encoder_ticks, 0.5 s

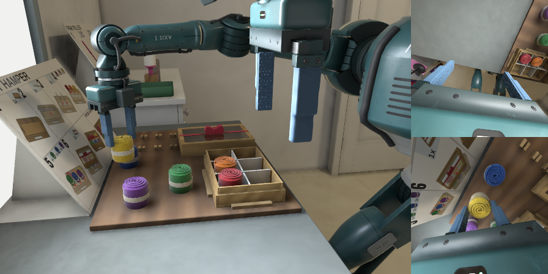R joints 102 9 -111 35 -67 89 -111, 636 -154 115, 0 1 -100, -72 -70 -1, 49. L joints 124 46 -95 104 118 -103 60, 399 196 254, 0 0 -100, 0 -100 0, 110. Torso joints 243. Base. Camera 527 539 357, -11 -93 -34, -99 13 -3
3212,2151,790,2446,1280,3066,790,49,3461,2576,967,3236,3391,876,2735,110,243,0,0,2048

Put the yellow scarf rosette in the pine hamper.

3349,2352,769,2913,1297,3015,1016,40,3460,2577,966,3239,3390,878,2736,110,245,0,0,2048
